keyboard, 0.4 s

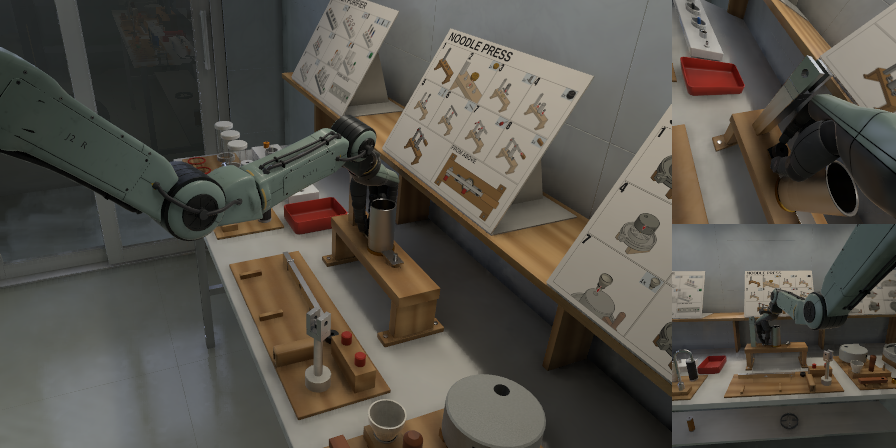R 84 601 1102, 0 100 0, 51 1 86, 15, tips 19 32 149, 22 79 150, 8 54 84, -14 50 75. Camera 746, 1 49 87, 100 -2 0

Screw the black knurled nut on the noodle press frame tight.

> x12 thumb -16 10 0 index 15 -9 0
